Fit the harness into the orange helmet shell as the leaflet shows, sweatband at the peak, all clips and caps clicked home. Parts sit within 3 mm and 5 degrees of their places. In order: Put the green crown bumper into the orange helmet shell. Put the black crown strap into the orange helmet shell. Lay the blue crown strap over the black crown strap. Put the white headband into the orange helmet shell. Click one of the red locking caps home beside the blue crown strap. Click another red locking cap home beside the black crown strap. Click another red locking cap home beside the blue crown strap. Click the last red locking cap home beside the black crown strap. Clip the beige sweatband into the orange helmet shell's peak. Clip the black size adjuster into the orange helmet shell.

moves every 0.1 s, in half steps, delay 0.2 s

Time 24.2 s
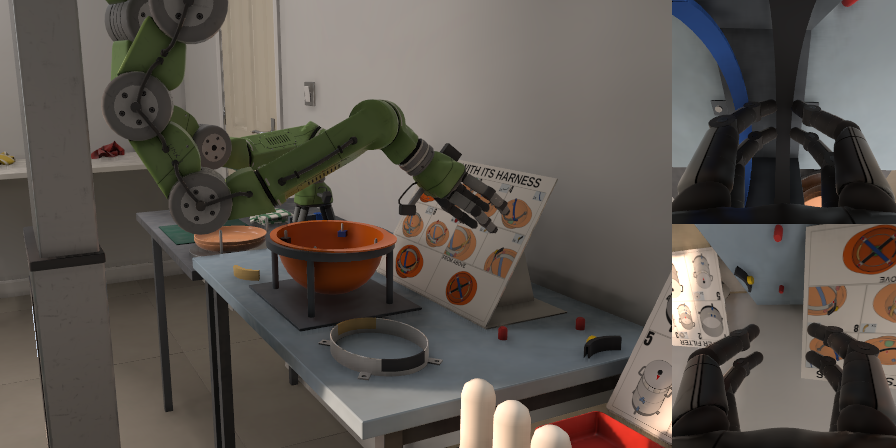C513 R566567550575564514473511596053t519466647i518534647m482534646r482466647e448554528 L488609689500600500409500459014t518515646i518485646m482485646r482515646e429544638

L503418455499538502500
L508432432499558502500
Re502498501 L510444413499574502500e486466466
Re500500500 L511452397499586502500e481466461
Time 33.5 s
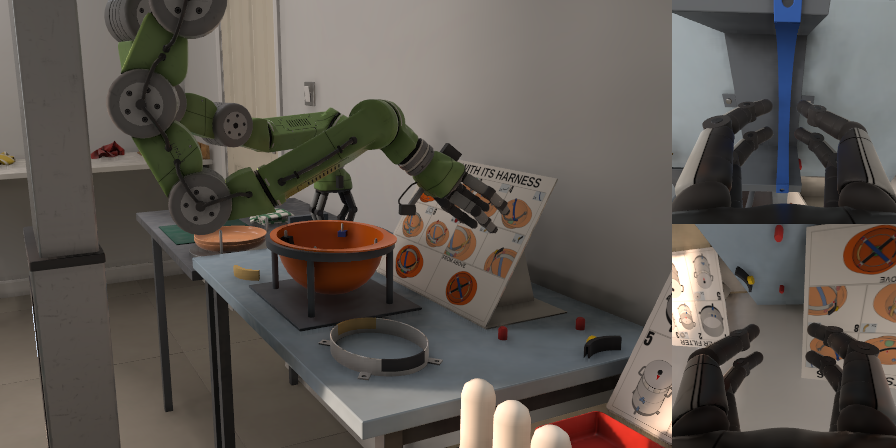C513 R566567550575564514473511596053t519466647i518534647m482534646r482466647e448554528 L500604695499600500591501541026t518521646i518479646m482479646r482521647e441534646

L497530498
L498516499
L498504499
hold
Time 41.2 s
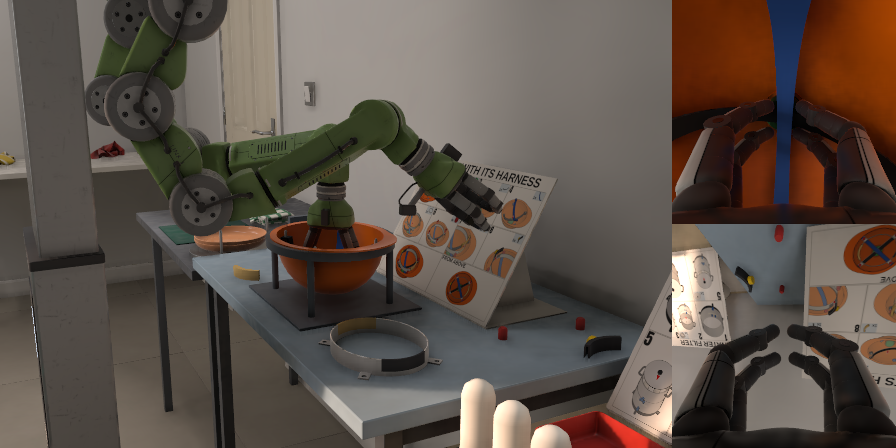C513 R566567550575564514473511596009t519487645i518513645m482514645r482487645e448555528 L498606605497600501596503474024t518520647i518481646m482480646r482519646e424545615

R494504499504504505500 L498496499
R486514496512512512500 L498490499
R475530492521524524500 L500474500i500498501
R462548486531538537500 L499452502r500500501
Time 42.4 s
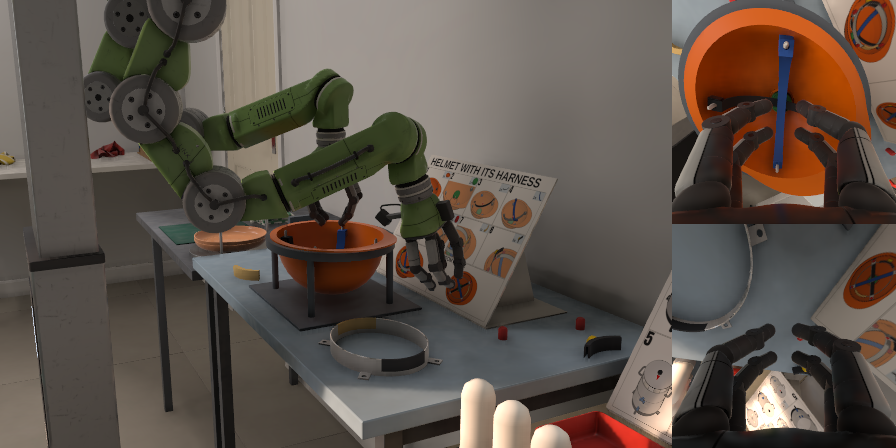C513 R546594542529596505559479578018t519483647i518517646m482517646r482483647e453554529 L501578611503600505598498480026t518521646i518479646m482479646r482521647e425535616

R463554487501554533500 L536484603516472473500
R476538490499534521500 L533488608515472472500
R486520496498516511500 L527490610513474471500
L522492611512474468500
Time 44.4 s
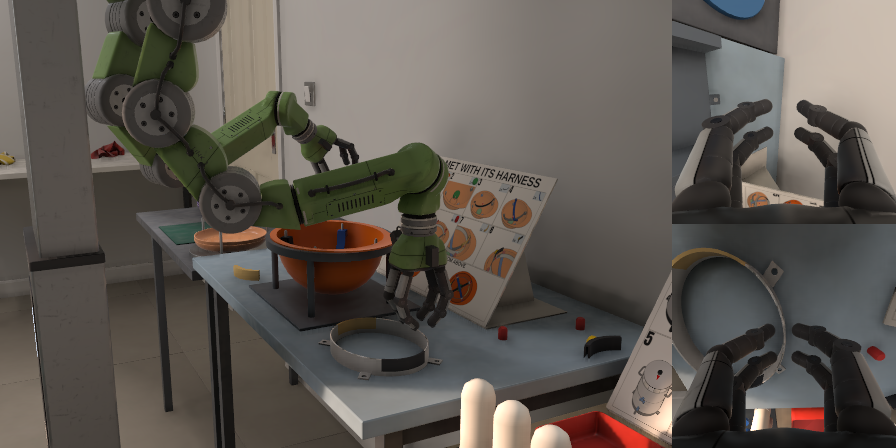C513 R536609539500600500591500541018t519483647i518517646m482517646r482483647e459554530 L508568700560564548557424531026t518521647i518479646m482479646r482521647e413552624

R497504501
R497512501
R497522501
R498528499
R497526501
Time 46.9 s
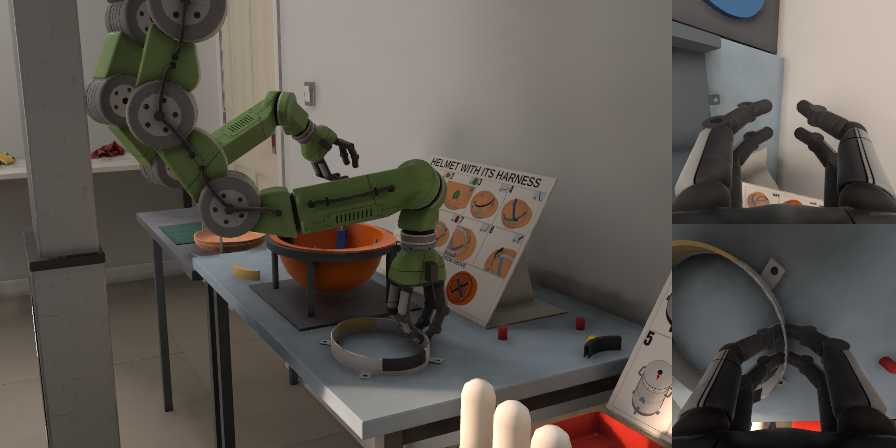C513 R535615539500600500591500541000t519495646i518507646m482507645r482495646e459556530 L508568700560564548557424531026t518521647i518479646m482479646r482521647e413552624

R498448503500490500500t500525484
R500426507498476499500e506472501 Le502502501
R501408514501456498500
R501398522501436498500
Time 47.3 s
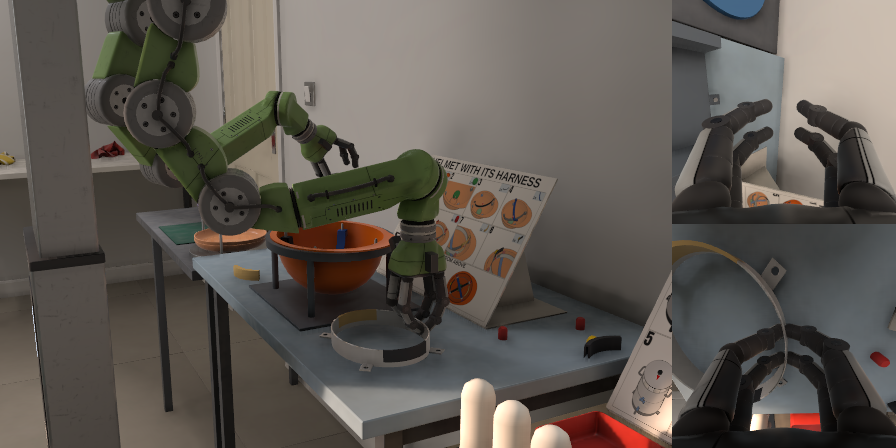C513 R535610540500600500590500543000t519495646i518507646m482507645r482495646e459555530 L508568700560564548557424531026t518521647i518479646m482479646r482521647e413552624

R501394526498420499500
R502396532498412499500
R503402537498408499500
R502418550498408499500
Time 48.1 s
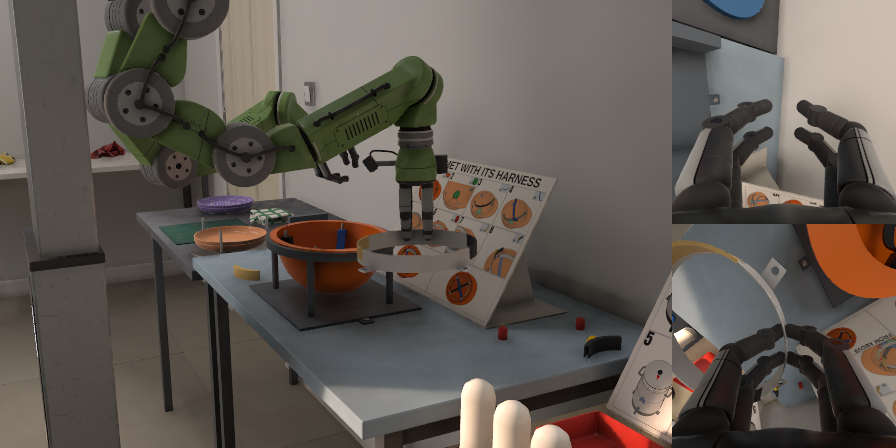C513 R537573554503600501507499600000t519495646i518507646m482507645r482495646e465536533 L508568700560564548557424531026t518521647i518479646m482479646r482521647e414552624

R458496601498410496500
R440500588498412496500
R422500575498412496500
R409500562499412497500e461512495
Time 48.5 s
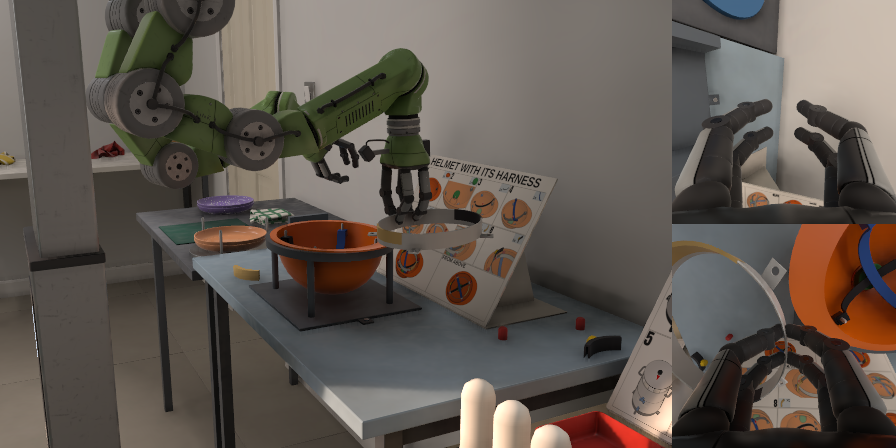C513 R532571574504600501446501584000t519495646i518507646m482507645r482495646e465531538 L508568700560564548557424531026t518521647i518479646m482479646r482521647e414553624

R398500549499412497500e457518486
R396506538497412498500e457522479 Le498490499
R394510529497410498500
R398516523497416498500
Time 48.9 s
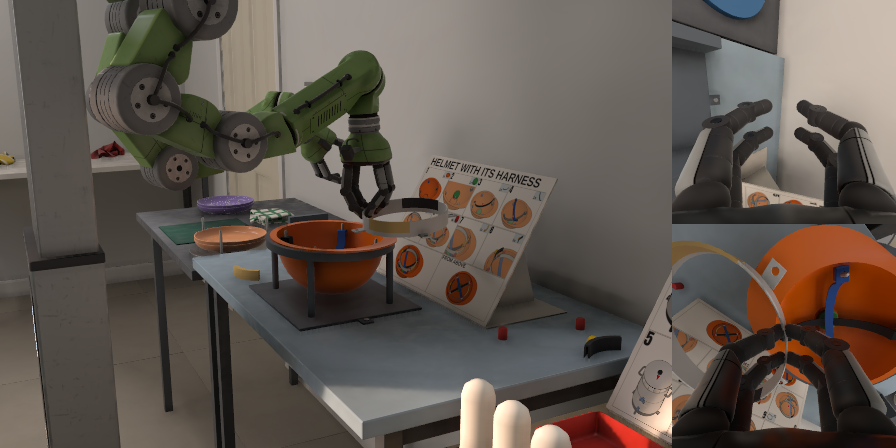C513 R515571588506600502407505536000t519495646i518507646m482507645r482495646e457533537 L508568700560564548557424531026t518521647i518479646m482479646r482521647e414554624

R408522517497426498500
R430518512498442499500
R454514507497462501500
R476508502500480500500
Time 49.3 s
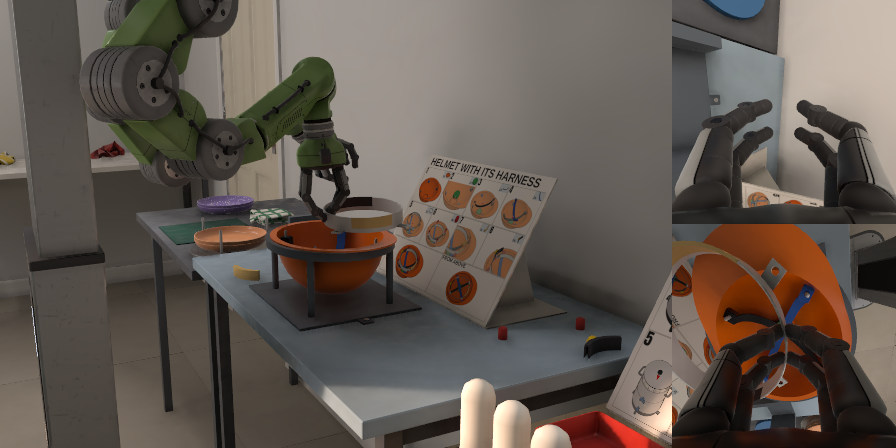C513 R494574594507600502403508477000t519495646i518507646m482507645r482495646e449535531 L508568700560564548557424531026t518521647i518479646m482479646r482521647e413552624

hold
R497500498
hold
hold
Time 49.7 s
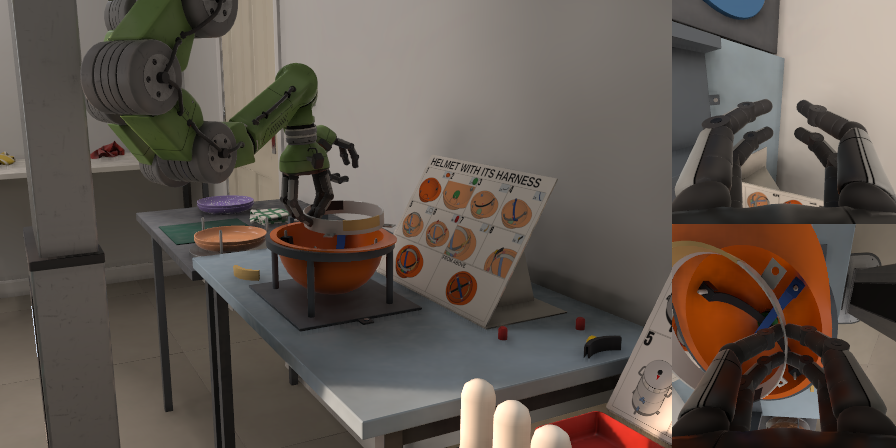C513 R488576595507600503409508460000t519495646i518507646m482507645r482495646e447535528 L508568700560564548557424531026t518521647i518479646m482479646r482521647e414552624

hold
hold
hold
R498500496
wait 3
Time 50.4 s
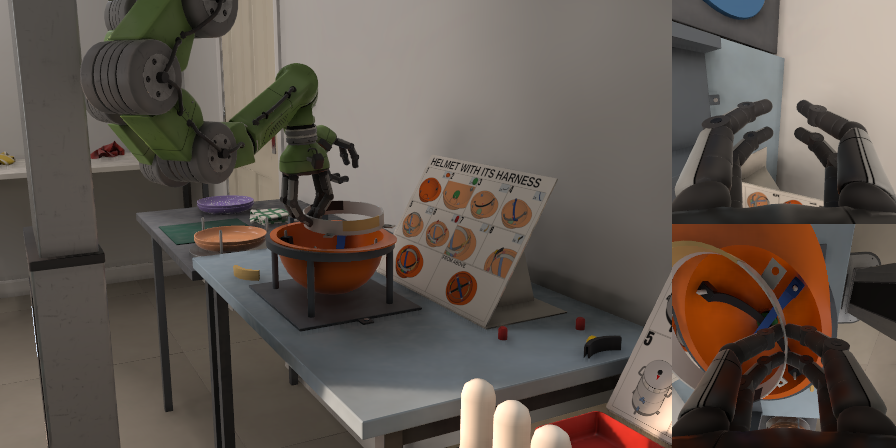C513 R488576595507600503409507460000t519495646i518507646m482507645r482495646e447535528 L508568700560564548557424531026t518521647i518479646m482479646r482521647e413552624

R492502502499498502500
R484506504
R475508506498498503500
R473510507498498503500
R474512505498498503500
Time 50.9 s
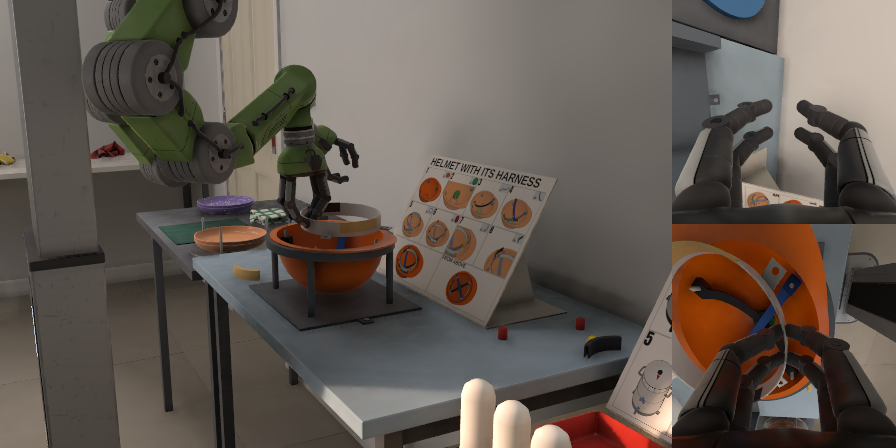C513 R486577595506600502409506459000t519495646i518507646m482507645r482495646e447535529 L508568700560564548557424531026t518521647i518479646m482479646r482521647e413552624

R479514504
R487514502
R495516501
R498518499
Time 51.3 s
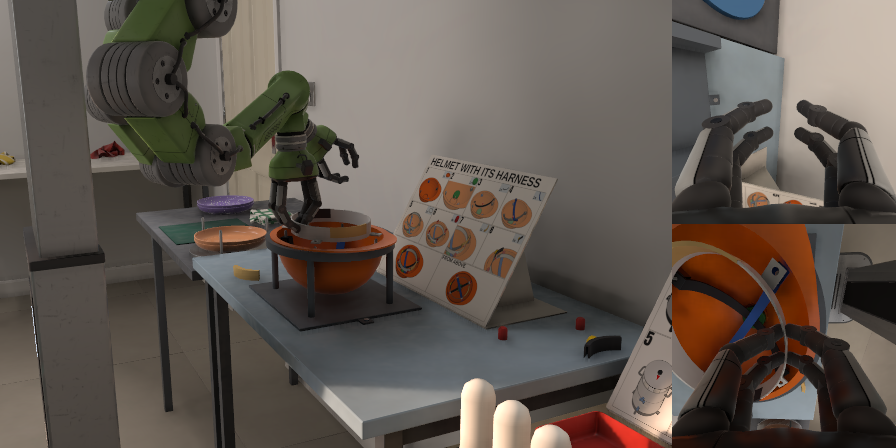C513 R482580597504600501409504458000t519495646i518507646m482507645r482495646e447536529 L508568700560564548557424531026t518521647i518479646m482479646r482521647e413552624

R499518497
R499514497
R499512497
hold
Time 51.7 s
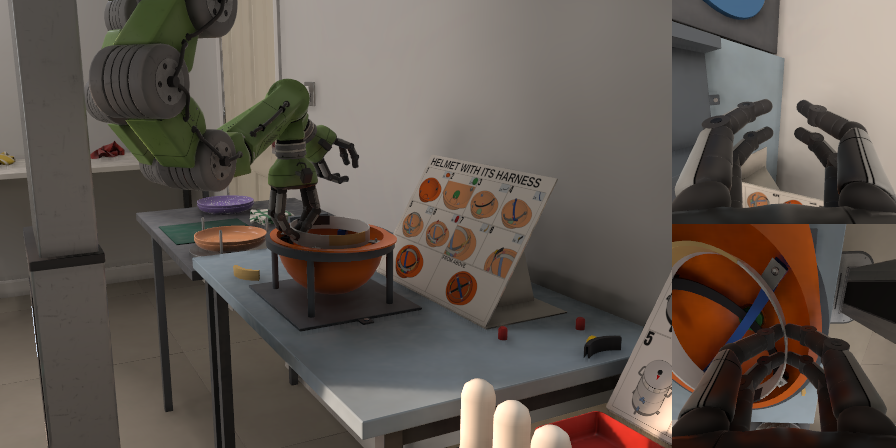C513 R481584597504600501409503458000t519495646i518507646m482507645r482495646e447538528 L508568700560564548557424531026t518521647i518479646m482479646r482521647e413552624

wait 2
Rt500513493i500479489m500481490r500519490 Lt500499500r500499500
Rt500501500i500499500m500499500r500501500
Rt500499500i500501500m500501500r500499500
Rt500499500i500501500m500501500r500499500
Rt500498499i500501499m500501499r500499499
Rt500498499i500502499m500502499r500498499
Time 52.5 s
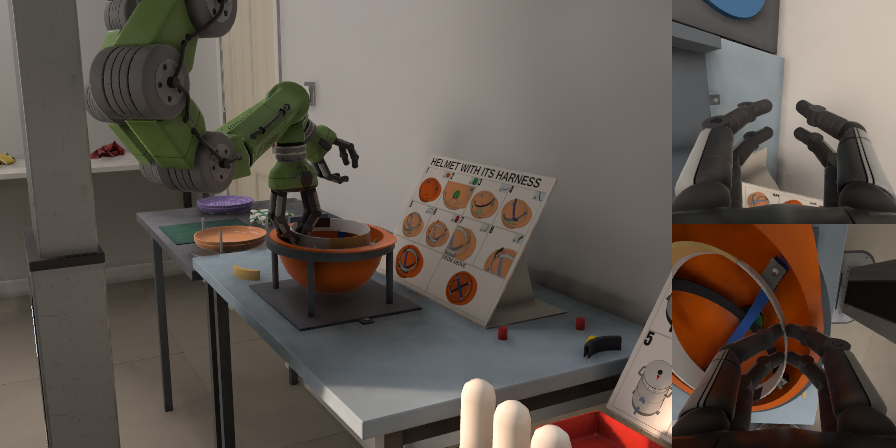C513 R482585597504600501409504458000t519493647i518508647m482509646r482493646e447539528 L508568700560564548557424531026t518520646i518479646m482479646r482520647e413552624

Rt500490500i500509500m500510500r500490500
Rt500488500i500513500m500514501r500486500
Rt500490501i500510501m500510502r500489501
Ri500505501m500504501
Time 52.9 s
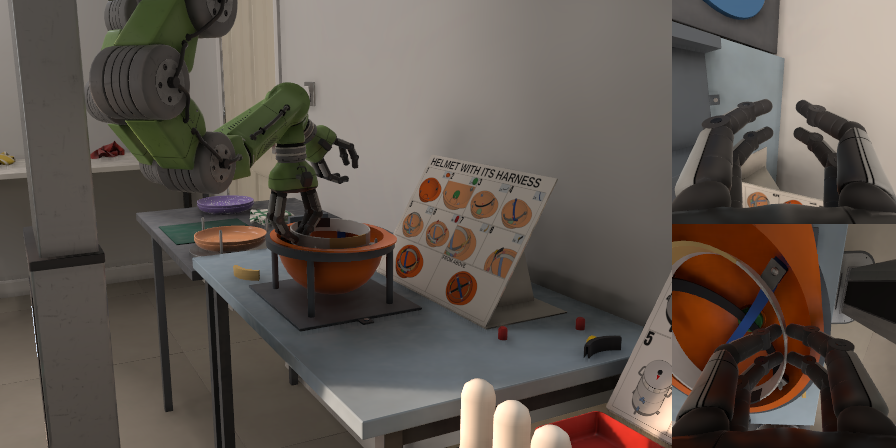C513 R482585597504600501409504458006t518490646i518511646m482511645r482490646e447539528 L508568700560564548557424531025t518520646i518479646m482479646r482520647e413552624

hold
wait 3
R498496499 L501502494502502504500
R498488499 L505510484504508509500
R501476498 L507520469505516522500
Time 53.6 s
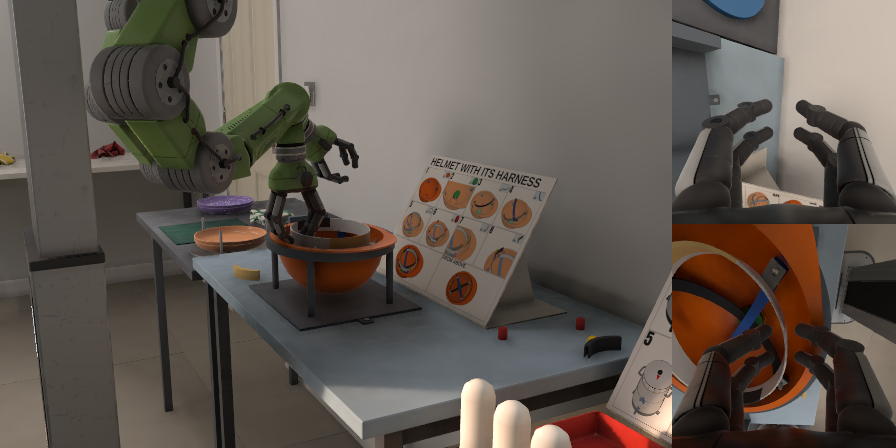C513 R482585597504600501409504458025t518480647i518520647m482520646r482480646e447539528 L508568700560564548557424531025t518520646i518479646m482479646r482520647e413552624

R508462495499502497500 L508532451509526536500
R525452494501506494500 L501540433512536547500
R547450488503512488500 L488546418512544554500
R572456485505520484500 L471544413510552557500
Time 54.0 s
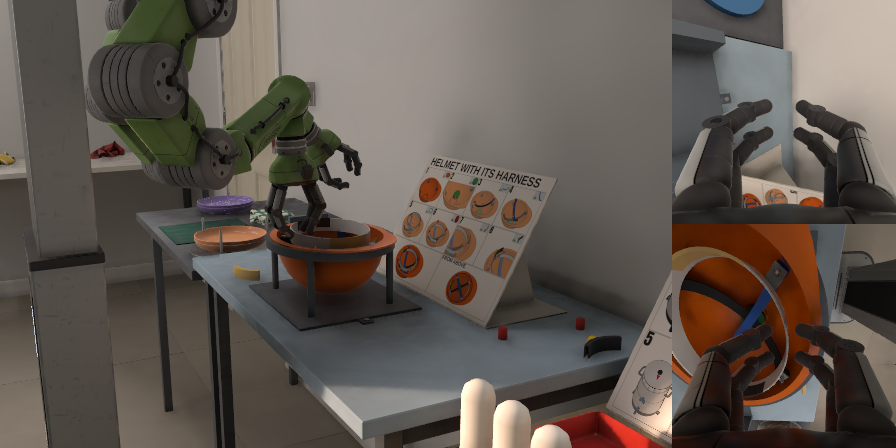C513 R482581596504600501409504458025t518480647i518520647m482520646r482480646e447537528 L509572695555571545570432522025t518520646i518479646m482479646r482520647e415551624

R591466480508526479500 L455540408504558559500
R605476477510528476500 L442536409501562557500
R610486473509530473500 L437534411498562555500
R613492472512530472500 L438538421496558549500
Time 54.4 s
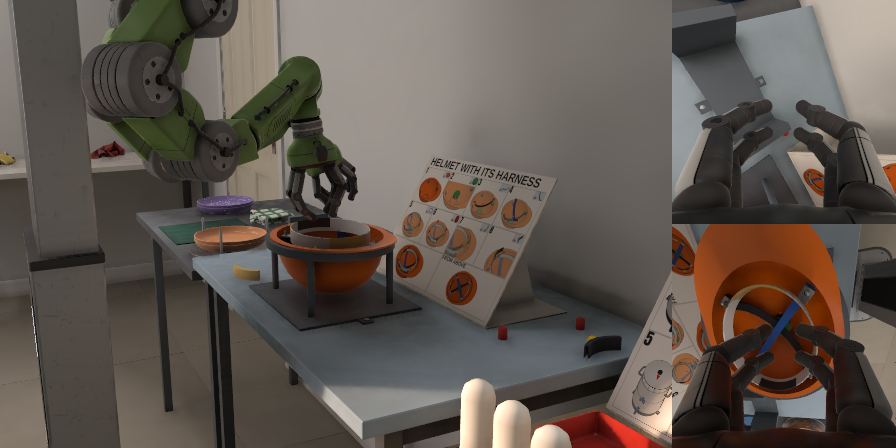C513 R496572594515599503406515470025t518480647i518520647m482520646r482480646e448535530 L504582677538586534593464488025t518520646i518479646m482479646r482520647e414549622

R612496469514530473500 L448546436494550541500
R611496462515530474500 L461560453492536528500
R610496456516528473500 L475574471494522517500
R608498453518528474500 L487576487498510508500
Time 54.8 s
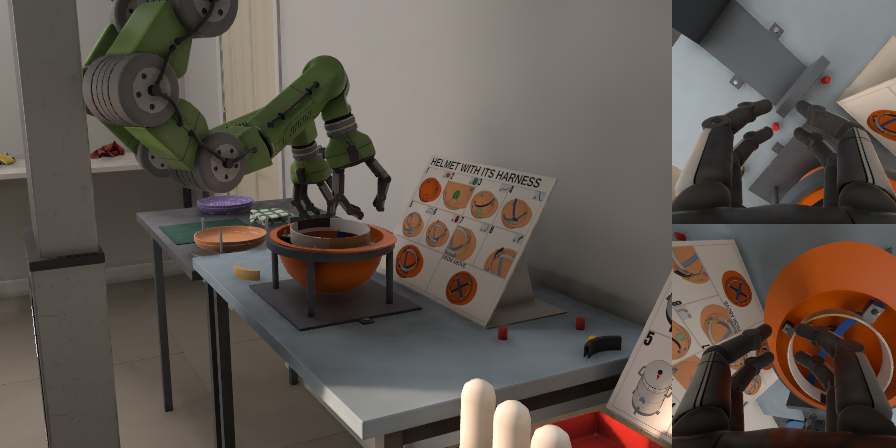C513 R520570588532594506406533492025t518480647i518520647m482520647r482480646e451540532 L492590661518596522587495451025t518520646i518479646m482479646r482520647e410545620

R604498448518528474500 L496570495499504502500
R598496442521526473500 L497554498
R593496435521526473500 L498534499
R590496428523524474500 L497516498
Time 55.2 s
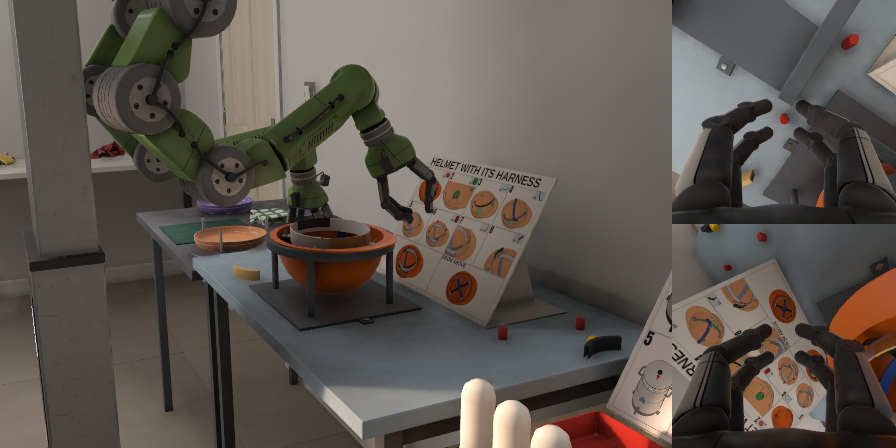C513 R543569579549587509413547515025t518480647i518520647m482520647r482480646e454545533 L488605657512598518582501442025t518520646i518479646m482479646r482520647e409548619

R589496423524524475500 L498506499
R581498423526522476500 L498500499500500500500
R571498428522520478500
R554498441518516483500
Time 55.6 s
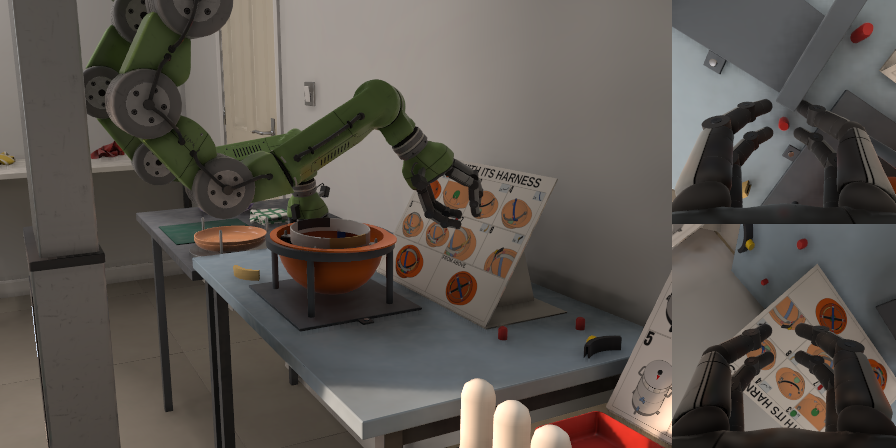C513 R562569565564576512427557537025t518480647i518520647m482520647r482480646e455549531 L488610657512598517582500442025t518520646i518479646m482479646r482520647e408549619

R536498459513510487500
R518500478507506492500
R507498492
R501498498501502498500
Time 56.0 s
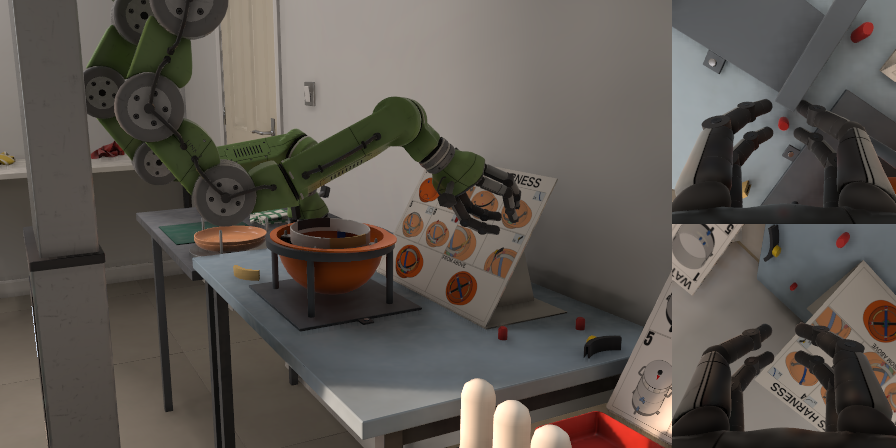C513 R575568553574566514438558552025t518480647i518520647m482520647r482480646e457552530 L488610657512598517582500442025t518520646i518479646m482479646r482520647e409549619

hold
hold
L499504502
L499510502
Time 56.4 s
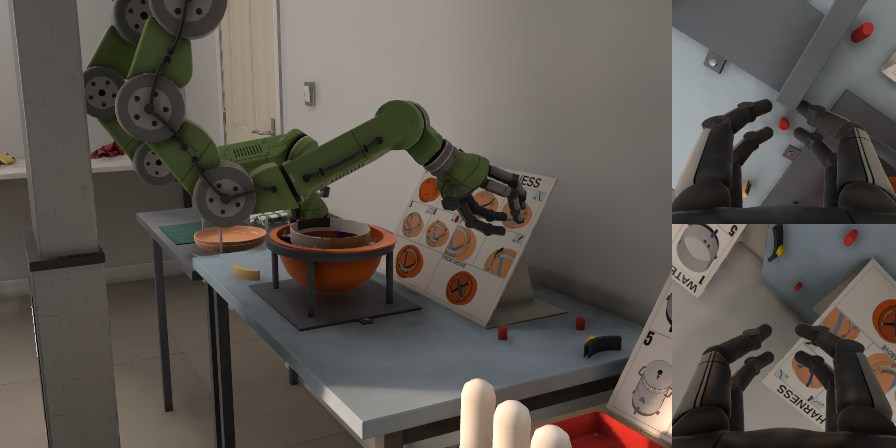C513 R576568552575564514440559554025t518480647i518520647m482520647r482480646e457552530 L488610657512598517582500442025t518520646i518479646m482479646r482520647e408549619

L499518502
L500524500
L500522500
L499516502
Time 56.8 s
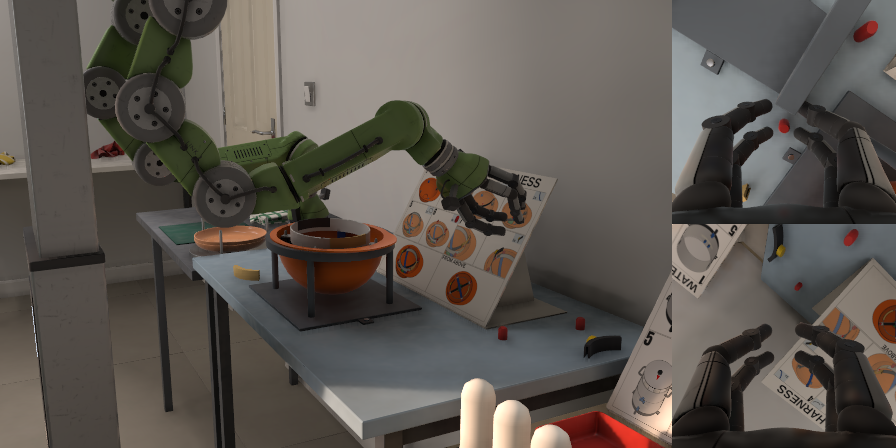C513 R576568552575564514440559554025t518480647i518520647m482520647r482480646e457552530 L489612657512598517582500442025t518520646i518479646m482479646r482520647e409550619

L497508501
hold
hold
hold
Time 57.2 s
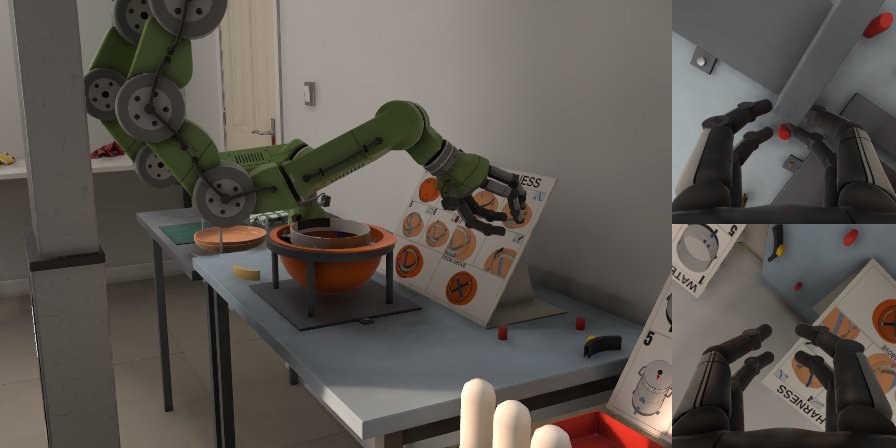C513 R576568552575564514440559554025t518480647i518520647m482520647r482480646e457552530 L489616658512598517582500442025t518520646i518479646m482479646r482520647e409551619

Lt500495500i500504500m500505500r500495500
hold
Lt500495500i500504500r500494500
Lt500495500i500504500m500505500r500494500
Lt500495500i500504500m500505500r500494500
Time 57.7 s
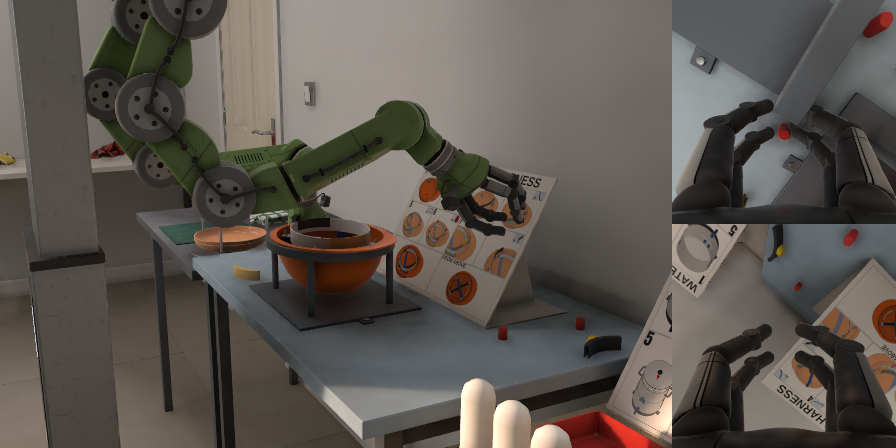C513 R576568552575564514440559554025t518480647i518520647m482520647r482480646e457552530 L489616658512598517582500442020t518517646i518481646m482482647r482517647e409551619

Lt500498500i500504500m500502500r500497500
Lt500501500i500504500m500500499r500499499
Li500504500m500500499r500500499
Li500504500
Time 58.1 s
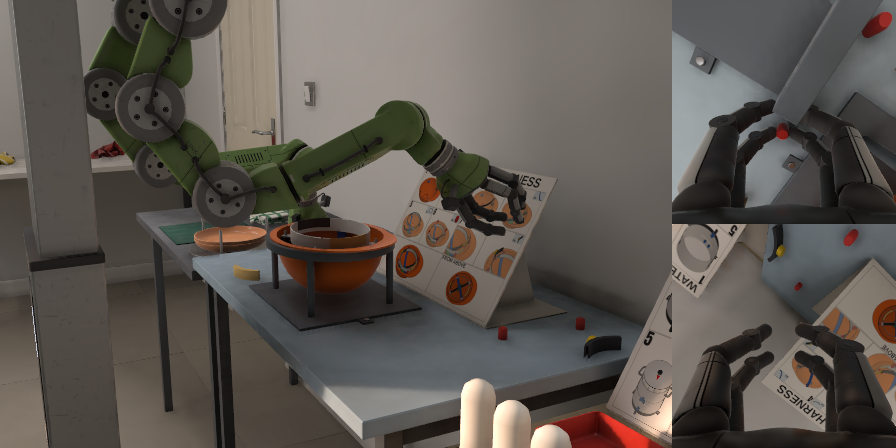C513 R576568552575564514440559554025t518480647i518520647m482520647r482480646e457552530 L489616657512598517582500442012t518513647i518486646m482485647r482514648e409551619

Li500505500
Li500505500
Li500505500
Lt500498499i500501499r500498499
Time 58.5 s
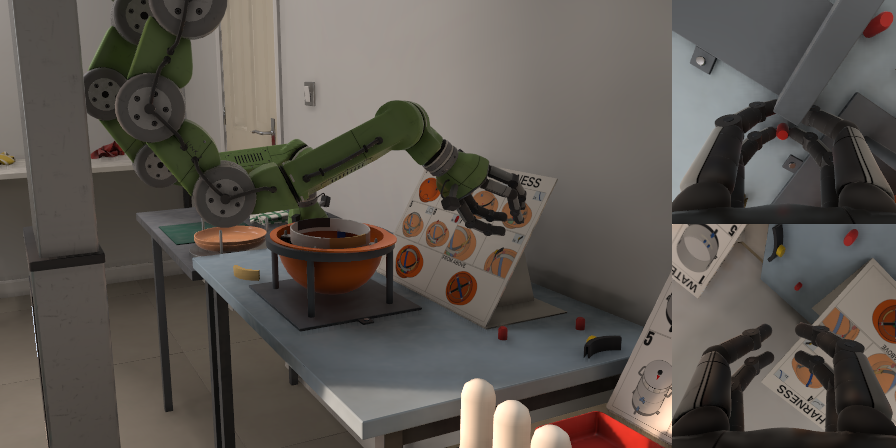C513 R576568552575564514440559554025t518480647i518520647m482520647r482480646e457552530 L489616658512598517582500442008t518515647i518491646m482484647r482514647e409551619

Lt500494498i500505497m500507498r500492497
Lt500492497i500507496m500510496r500489496
Li500507497m500511496
Lt500495498i500503499m500509497r500491497
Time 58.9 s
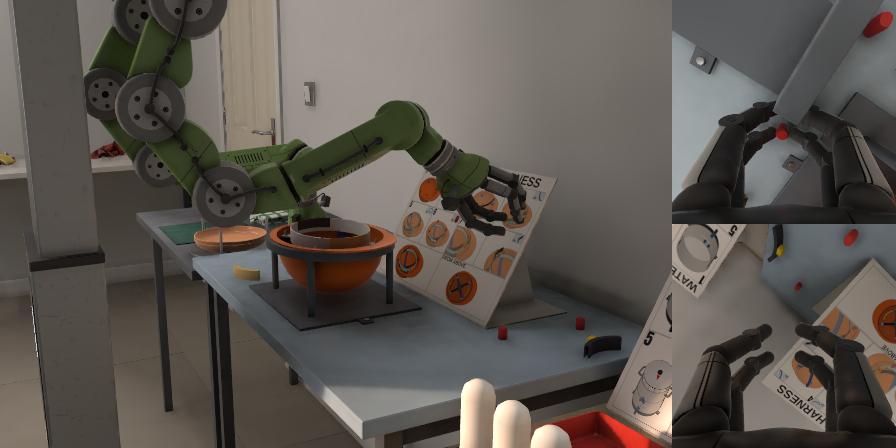C513 R576568552575564514440559554025t518480647i518520647m482520647r482480646e457552530 L489616657512598517582500442002t518513646i518495645m482485646r482513646e409551619

Lt500495498i500503499m500510496r500490496
L499494502
L499486502
L499466502
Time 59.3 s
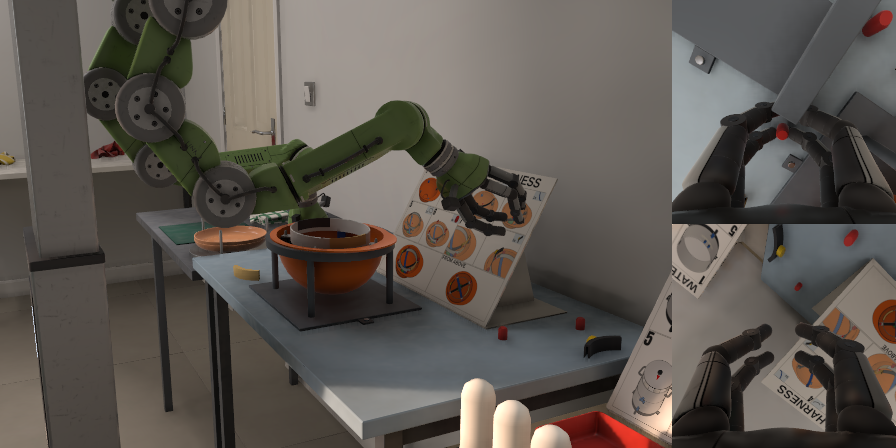C513 R576568552575564514440559554025t518480647i518520647m482520647r482480646e457552530 L489616657512598517582500442000t518512646i518498644m482485646r482512646e409551619

L498442503
R496498500 L499418502500498500500
L500398500
R497498501 L507388492500496500500
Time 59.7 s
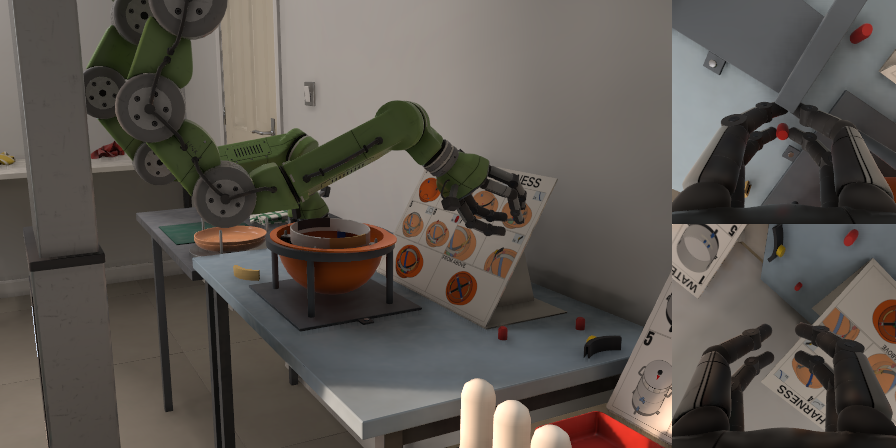C513 R576568552575564514440559554025t518480647i518520647m482520647r482480646e457552530 L489608657512598517582500442000t518512646i518498644m482485646r482512646e409549619

L513384482500492500500
L524392463499488502500i500503498m500509497
L538400444499486502500
L539428442499488502500
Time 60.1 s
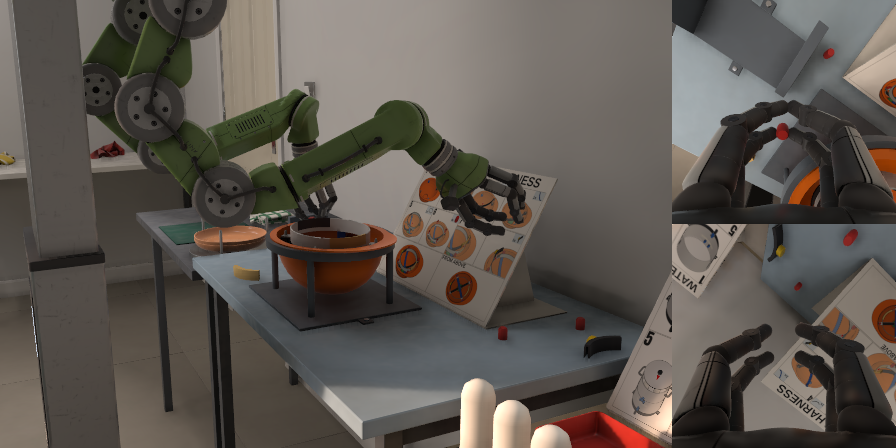C513 R576568552575564514440559554025t518480647i518520647m482520647r482480646e457552530 L491586655512598518584500445000t518510645i518497644m482485646r482512646e411544620

L522464464
hold
hold
Lt501500500i500499501m500504499r500496499
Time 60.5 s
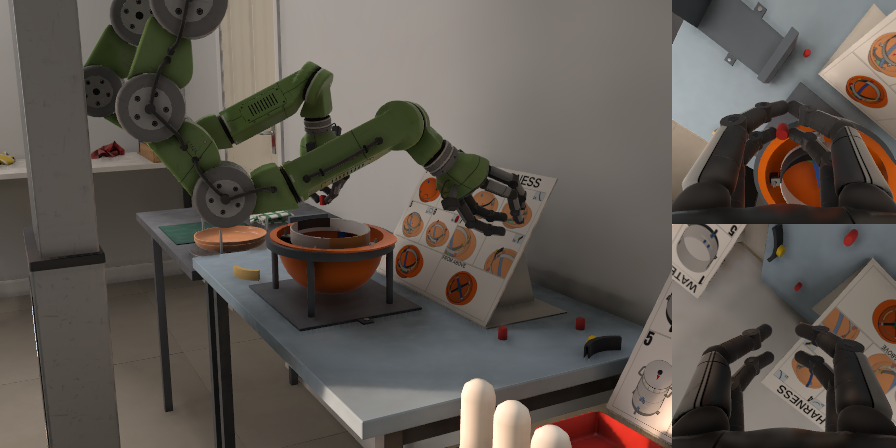C513 R576568552575565514440559554025t518480647i518520647m482520647r482480646e457552530 L497574646510598519587500451000t518510645i518497644m482485646r482512646e419538621

Lt501500500
Lt500500499
Lt499499499m500505498r500494497
Lt499496499i500505498m500510497r500490496
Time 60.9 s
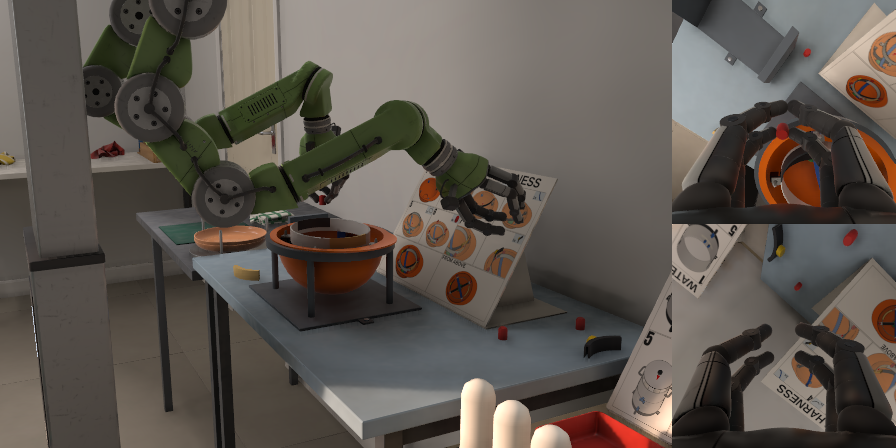C513 R576568552575564514440559554025t518480647i518520647m482520647r482480646e457552530 L496574646510598518587500451000t519511646i518496645m482485646r482513647e419538621

L504496489500498500500t500496499
L524488461500492500500
L541486436500488500500t500501500i500499500m500504498r500496498
L542500434501490498500
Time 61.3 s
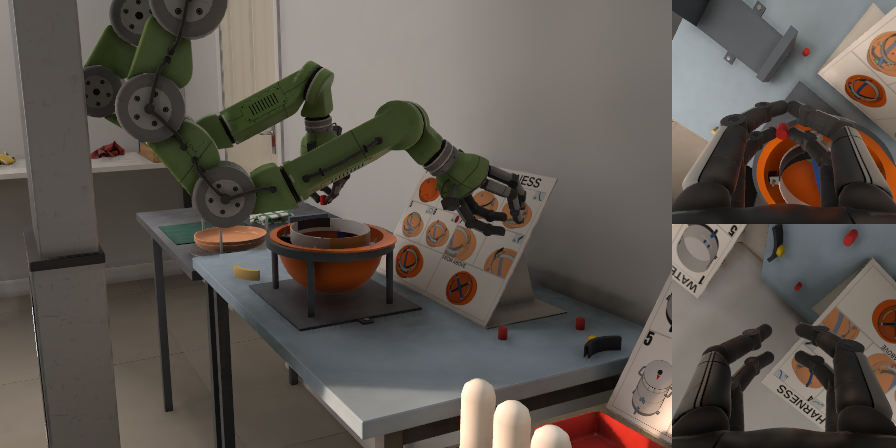C513 R576568552575564514440559554025t518480647i518520647m482520647r482480646e457552530 L498573645510598518588500452000t518510645i518497645m482485646r482512646e419538621

L534518448501492498500
L519522469t500497499i500503498m500507497r500492497
L505514487498498499500t500496499i500505498m500510497r500490497
L498506496i500505498
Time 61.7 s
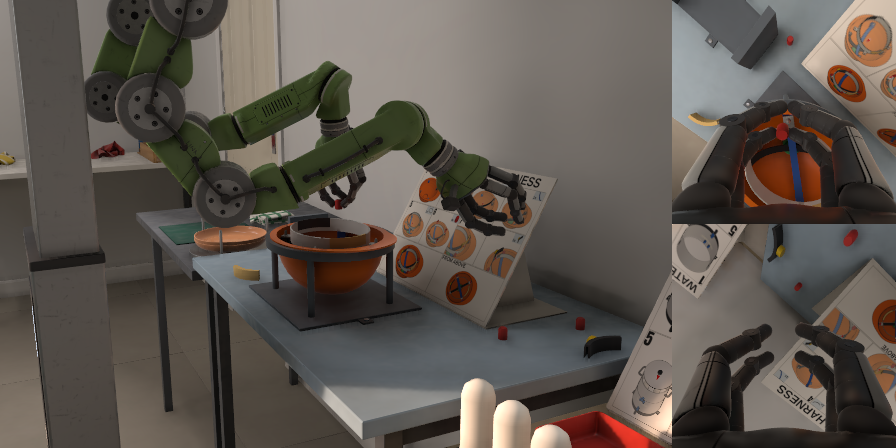C513 R576568552575565514440559554025t518480647i518520647m482520647r482480646e457552530 L506575633508598520591501458000t518511645i518496645m482485646r482513646e426537619

Li500504499m500508497r500491497
Lt500501500i500499501m500504499r500496499
hold
L499500502
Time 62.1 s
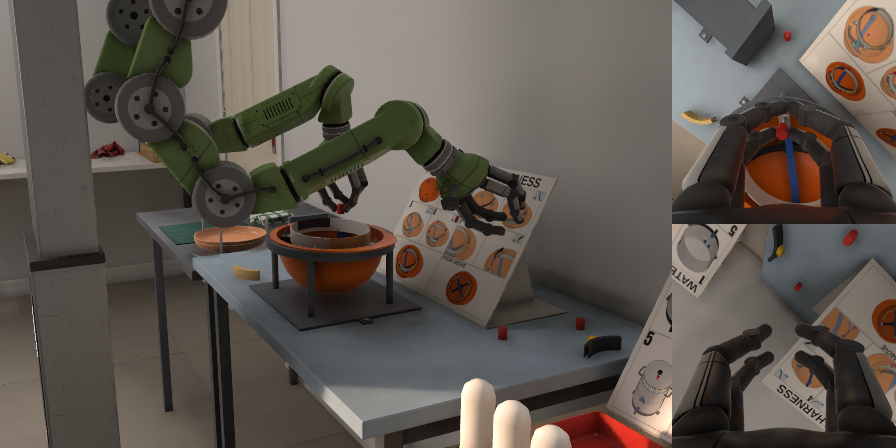C513 R576568552575564514440559554025t518480647i518520647m482520647r482480646e457552530 L506576632509598519591500459000t518510645i518497644m482485646r482512646e427538618

Lt500497499i500503498m500508497r500492497
Lt500496498i500505497m500510496r500490496
hold
Lt501500500i500499500m500504499r500496498
Lt500500501
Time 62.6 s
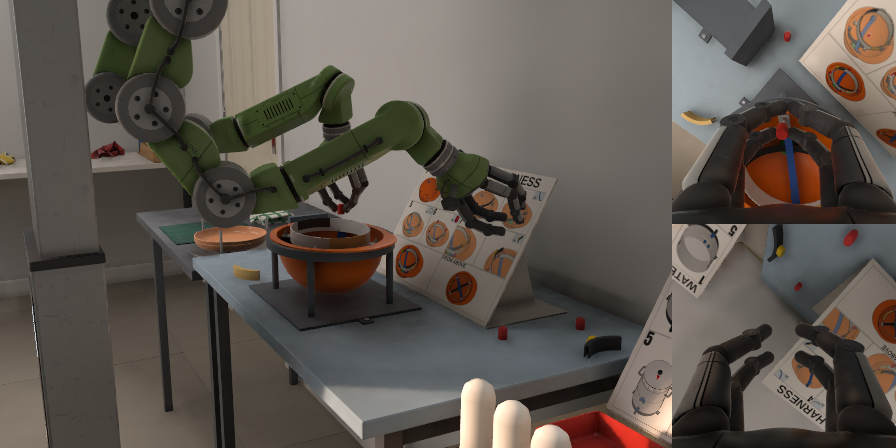C513 R576568552575564514440559554025t518480647i518520647m482520647r482480646e457552530 L506576632509598519591500459000t518510645i518497644m482485646r482512646e427538619

hold
L497500501t500498499i500503499m500507497r500492497
Lt500496498i500506498m500510496r500490496
hold
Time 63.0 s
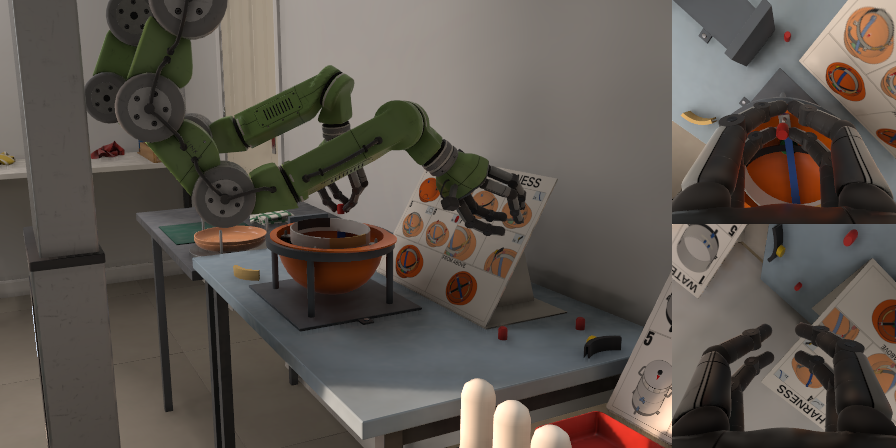C513 R576568552575564514440559554025t518480647i518520647m482520647r482480646e457552530 L506576632509598519591500458000t518510646i518496645m482485646r482513646e427538619

Lt500501500i500500501m500504499r500495499
Li500499500
hold
Lt500497499i500503498m500508497r500492497
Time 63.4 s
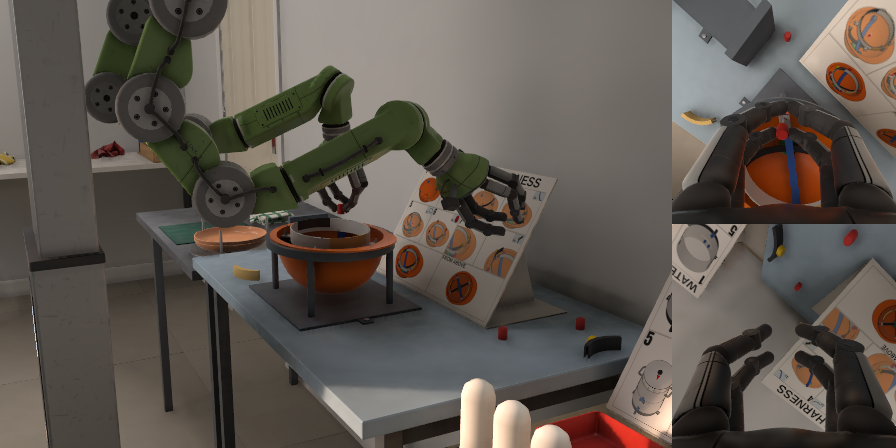C513 R576568552575564514440559554025t518480647i518520647m482520647r482480646e457552530 L506576632509598519591500458000t519510645i518497645m482485646r482513646e427538619

Lt500496499i500505498m500510497r500490496
Li500505498
Li500504498m500508497r500491496
Lt500501500i500499500m500504498r500496498
hold
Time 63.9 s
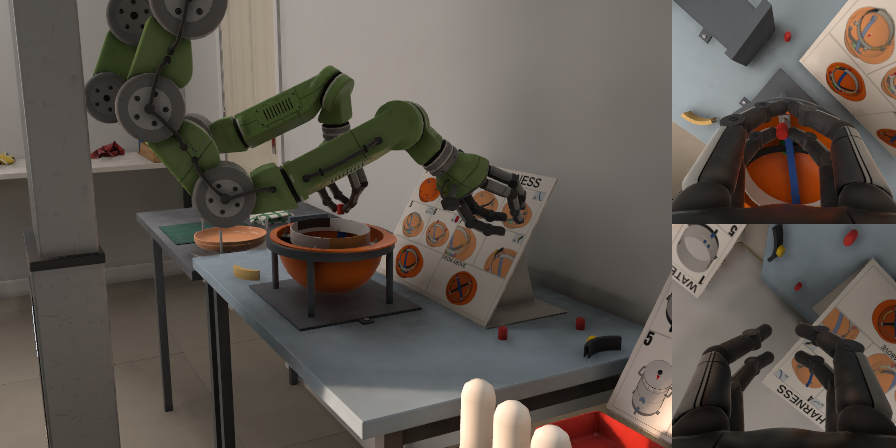C513 R576568552575564514440559554025t518480647i518520647m482520647r482480646e457552530 L506576632509598519591500458000t519510645i518497644m482485646r482512647e427538619

hold
Lt500498499i500503499m500507498r500492497
Lt500496498i500506498m500510497r500490496
hold
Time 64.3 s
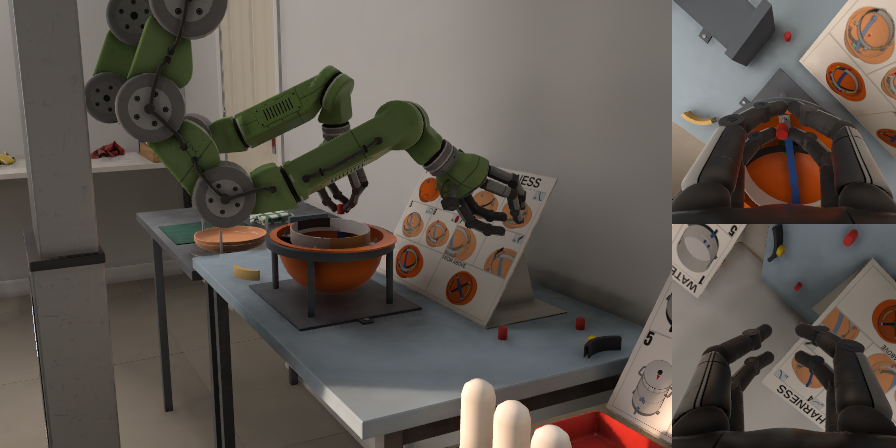C513 R576568552575564514440559554025t518480647i518520647m482520647r482480646e457552530 L506576632509598519591500458000t519511646i518496644m482485646r482513646e427538619

Lt500499500i500501500m500505498r500495498
Lt500500501i500499501m500504499r500496499
Li500499500
hold
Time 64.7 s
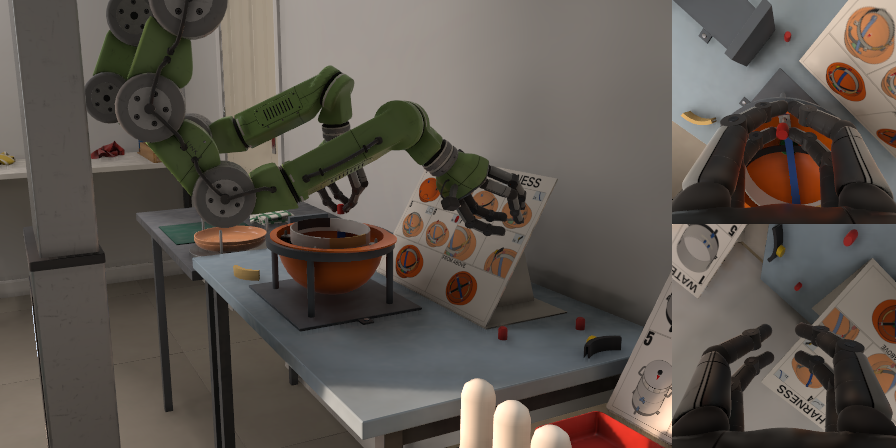C513 R576568552575564514440559554025t518480647i518520647m482520647r482480646e457552530 L506576632509598519591500458000t519510645i518497644m482485646r482513646e427538619

Lt500496498i500505497m500509496r500491496
Lm500510496r500490496
hold
Lt500501500i500500501m500504499r500496499
hold
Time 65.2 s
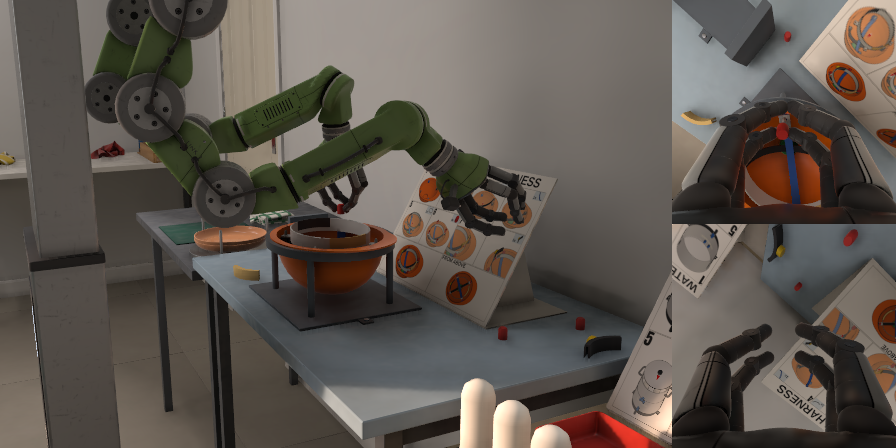C513 R576568552575564514440559554025t518480647i518520647m482520647r482480646e457552530 L506576632509598519591500458000t519509645i518497644m482486646r482512646e427538619

hold
Lt500498499i500502499m500506498r500493497
Lt500496498i500505497m500509496r500490496
hold
Lt500499500i500501500m500505498r500494498
